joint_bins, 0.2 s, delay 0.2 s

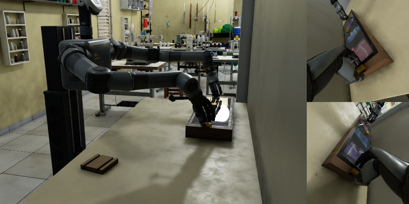R joints 59 55 -59 88 89 -47 -48, 683 -148 75, 34 -7 -94, 18 98 -1, 33, tips 17 22 124, 26 72 125, 6 72 125, -15 72 120. L joints 55 60 -42 52 109 -70 -96, 690 422 75, 34 7 -94, -15 99 2, 34, tips 17 -21 123, 26 -72 124, 6 -72 124, -15 -73 121. Torso joints 607. Base. Camera 792 -1398 501, -26 93 -26, 96 27 -1

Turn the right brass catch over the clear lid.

128 128 128 128 128 128 128 54 128 128 128 127 126 128 128 126 128 128 127 128 128 128 128 128 128 128 128 60 128 127 128 128 129 128 128 130 128 128 130 128 128 128 128 128
